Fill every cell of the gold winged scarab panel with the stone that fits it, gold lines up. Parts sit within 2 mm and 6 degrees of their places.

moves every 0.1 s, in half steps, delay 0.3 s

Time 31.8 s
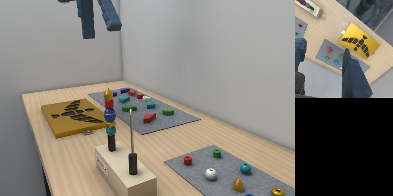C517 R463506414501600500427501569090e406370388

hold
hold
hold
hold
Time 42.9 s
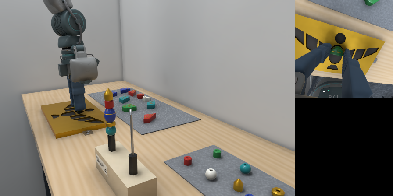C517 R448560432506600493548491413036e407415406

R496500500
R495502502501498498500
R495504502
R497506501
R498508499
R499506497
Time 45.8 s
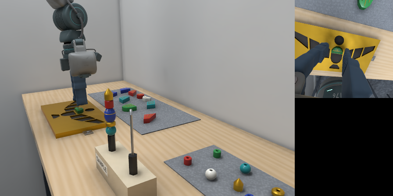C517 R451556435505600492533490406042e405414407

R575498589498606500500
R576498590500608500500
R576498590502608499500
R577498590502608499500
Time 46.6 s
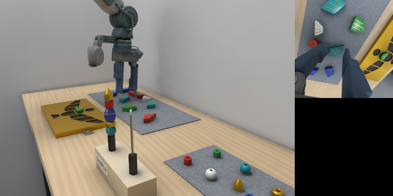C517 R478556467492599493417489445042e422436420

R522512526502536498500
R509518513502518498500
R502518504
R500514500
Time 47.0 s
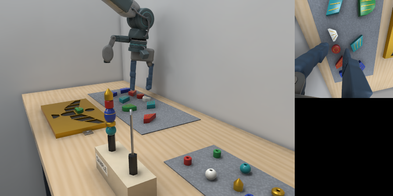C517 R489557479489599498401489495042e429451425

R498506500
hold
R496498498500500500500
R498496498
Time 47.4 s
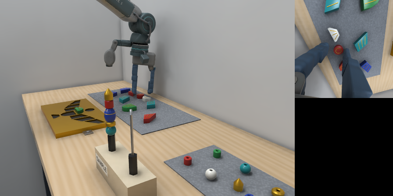C517 R490561480489599500401489500042e430455426

hold
R498498500500500500496
R496502498
R496508498
R496512498
R496512500
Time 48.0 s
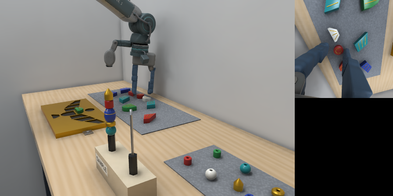C517 R490561480489599500401489500042e430455426

R496508500
hold
R498500498
hold
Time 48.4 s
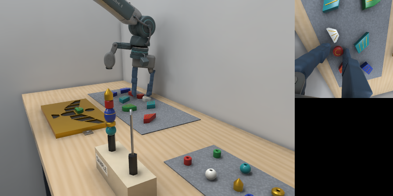C517 R489563480489599500401489500038e430456427

hold
R498496498500500500485
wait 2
R498498500
R498498500502500500493
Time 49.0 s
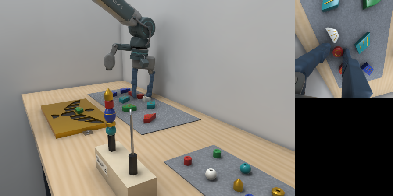C517 R489564480489599500401489500038e431456427

hold
hold
hold
R498492498
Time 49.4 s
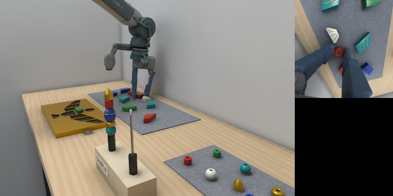C517 R489564480489599500401489500027e431456427

R496484498
R490472492500508500500
R480464482498518500500
R463462467498536500500
R445466449498552500500
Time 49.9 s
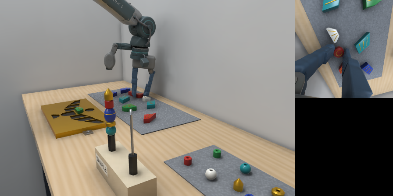C517 R489563480489599500401489500027e430454426

R429476432500568502500
R418486421500576502500
R411494416499580503500
R412496416499582503500
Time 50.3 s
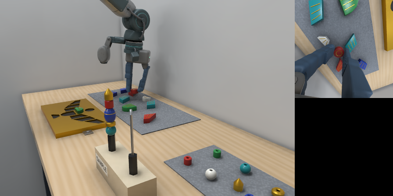C517 R481556473490599503405489528027e424438419

R413496420500580503500
R420498425500576503500
R434500438499562502500
R452506454499548502500
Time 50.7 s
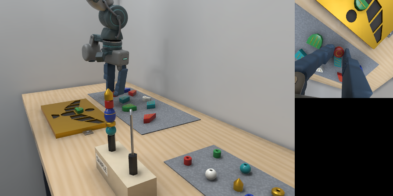C517 R467555458492599508429488570027e417425412

R473514473497528501500
R488520487497512501500
R495520496
R496516499500500500500
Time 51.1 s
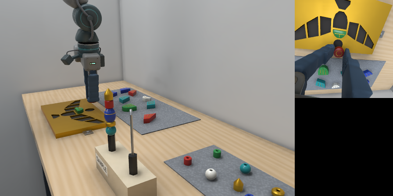C517 R453556446495599512467487593027e410416405

hold
hold
R498498499
hold
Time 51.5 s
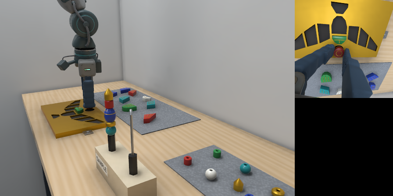C517 R452561444495599511472488595027e412418406

hold
hold
R500500500502500501500
R500502500
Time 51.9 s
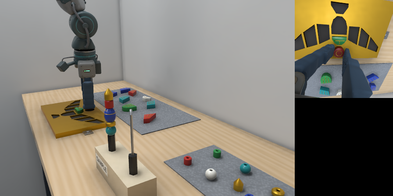C517 R452561444495599511472488595027e412418406

R500504500
R498504499
R498504499
R498504499
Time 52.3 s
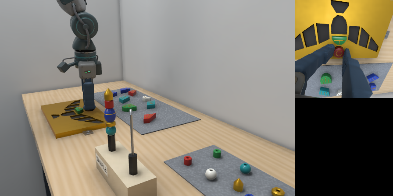C517 R452562444495599512472487595027e412418406

R498504499
hold
hold
hold
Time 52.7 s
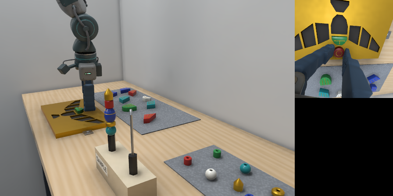C517 R452563444495599512472487595027e413419407

R499498498500500500510
R499498498500500500505
hold
hold
hold
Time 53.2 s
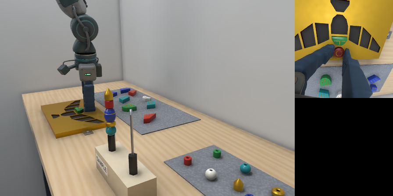C517 R452563444495599512472487595036e413419407

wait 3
R498492501500500500516
R497484503
R497474503
R500470500
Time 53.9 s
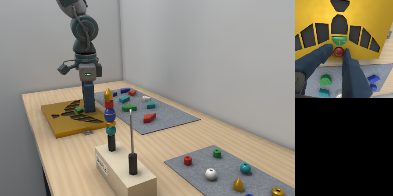C517 R452563444495599512472487595032e413419407

R510470501500496500500
R526476503499492498500
R552484509497486497500
R575492513497482497500
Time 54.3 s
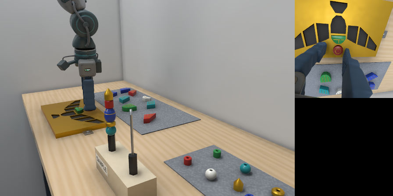C517 R452559445495599512472487595048e411417405

R598498517495476496500
R605500517495474496500
R591502516495478496500
R568504511497484496500
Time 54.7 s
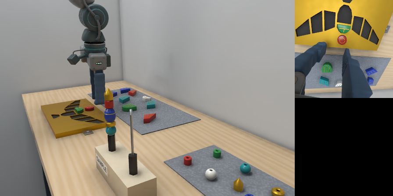C517 R464556447495599510462489592048e416421406

R538512505500490496500
R517518503
R502518501499498497500
R499512502
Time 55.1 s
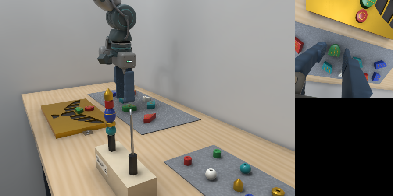C517 R480557449496600506450493586048e423428408

R497506501
hold
hold
R496502500
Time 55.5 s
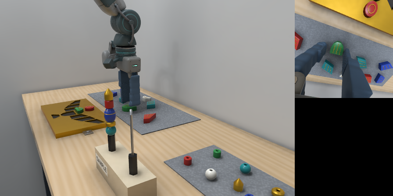C517 R483560450497600506448494585048e425431409

R496506500
R496512500
R497512501
R497510501
R498504499
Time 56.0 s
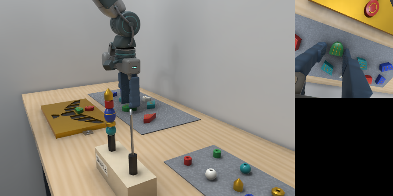C517 R482562450497600506448494585048e426432410

R497500498
hold
hold
hold
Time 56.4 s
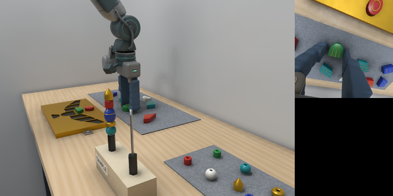C517 R482564450497600506448494585048e426433410

R497498501502500501486
hold
R498498499
hold
R498496499500500500493
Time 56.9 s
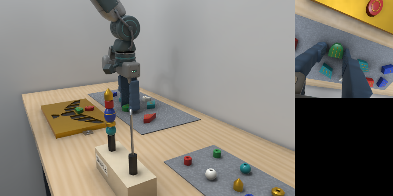C517 R482564450497600506448493585048e426433410

hold
hold
hold
R497490501
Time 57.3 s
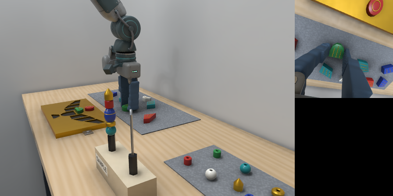C517 R482564450496600507448493585038e427433410

R496484500
R486472496
R470466491
R442462484500502500500
R414468476
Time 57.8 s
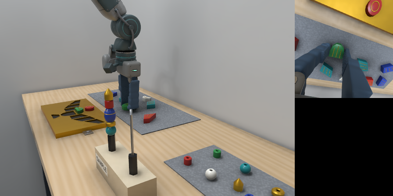C517 R482563450496600506448493585038e425431409

R386476469500504500500
R370486464
R367492462500502500500
R376498463500502500500
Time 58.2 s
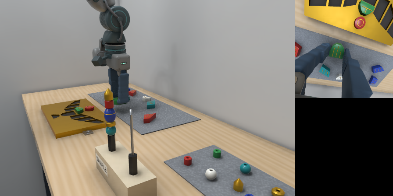C517 R472557447497600507448493585038e419424407

R397502471
R423508477499502502500
R457516487
R481522494
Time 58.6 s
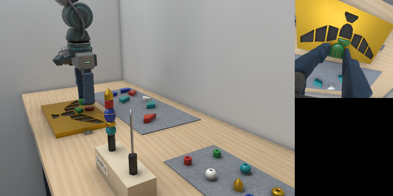C517 R447555440498600507450493586038e406412403

R492520498
R497514498
R498506499
hold
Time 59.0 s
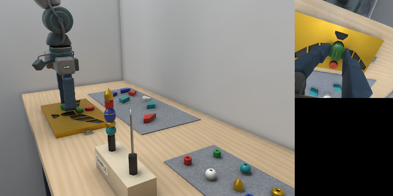C517 R436559437497600507451493587038e403412404

hold
R498498499
hold
hold
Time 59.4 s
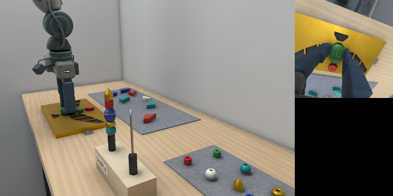C517 R436561437497600507451493587038e404412405

R498500499501500498500
R500502500
R498504499
R498506499
R498506499
R498504499503500499500
R498502499
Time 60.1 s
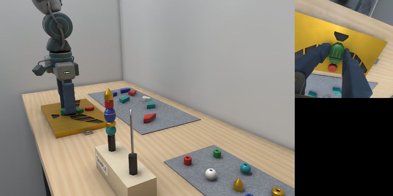C517 R436562437498600507451493587038e405413405

hold
R498500499
hold
hold
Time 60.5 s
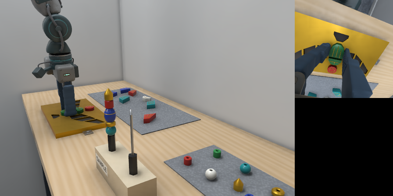C517 R436563437498600509451492587038e405413406

R498498499500500500510
R498498499500500500505
hold
hold
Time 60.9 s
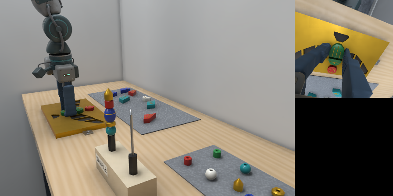C517 R436563437498600508451492587038e405414406

hold
hold
R497492501500500500514
R496484503
R496474503
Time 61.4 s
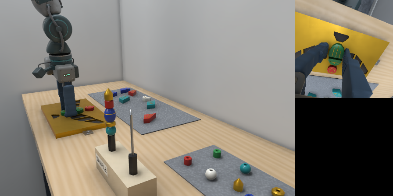C517 R436563437498600508451492587044e405414406

R499468502
R504468509500492500500
R513474521500480500500
R527484546500460500500
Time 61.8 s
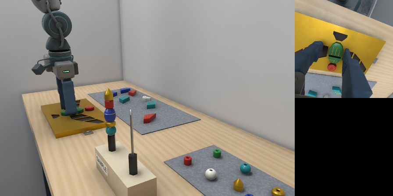C517 R436560437498600508451492587058e404412405

R538494567498442499500
R550498590498426499500
R558498605500416500500
R564498612500410500500
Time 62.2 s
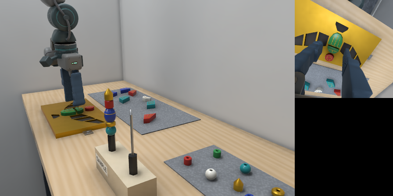C517 R441556446496600507431492572058e403413407

R565500613500408500500
R566500612499410498500
R565498611500410498500
R565498609502412498500
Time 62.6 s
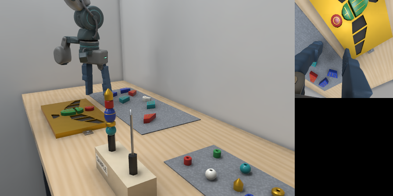C517 R454556468493600502402493519058e410424419

R559498601502416498500
R548502580501432496500
R535504559502448496500
R519512534502470497500
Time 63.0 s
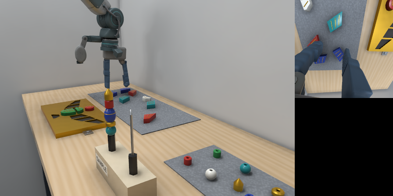C517 R465556487493600498406493466058e415437429

R510518514501486498500
R502518501
R501514498
R500506497503500500500
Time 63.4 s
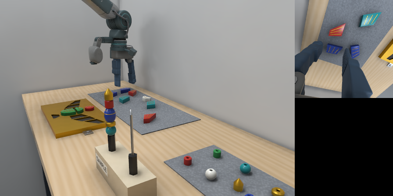C517 R471559498496600495422494437058e418451437

hold
hold
hold
R497500500
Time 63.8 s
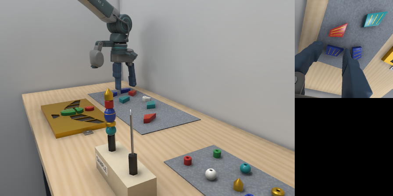C517 R472561498496600496423494437058e419452437

R496504502
R496510502
R498512499
R498510496
R498504496
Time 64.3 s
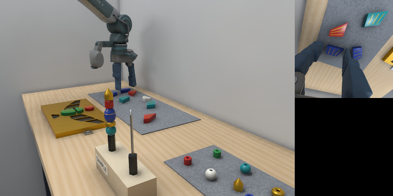C517 R471561498496600497423494437058e418453437

R498500499
hold
R498498499
hold
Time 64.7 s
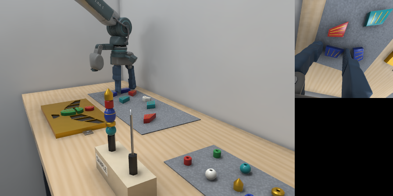C517 R471564498496600496423494437058e419454438

hold
hold
R498498499500500500486
hold
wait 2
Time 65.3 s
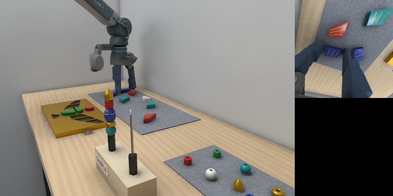C517 R471564498496600496423494437058e419454438

R500496497500500500493
hold
hold
hold
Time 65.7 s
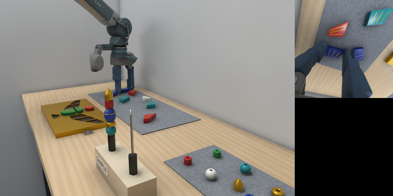C517 R471564499496600496423494437047e419454438

hold
R497490497
R497482497500502500500
R495472493500512500500
R493468487500526500500
R485464474500548500500
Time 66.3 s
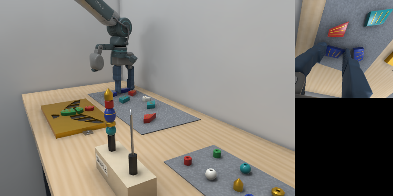C517 R471563498496600496423494437047e419453437

R477468463500570500500
R470478451500592500500
R466488444500604500500
R465494438500610502500
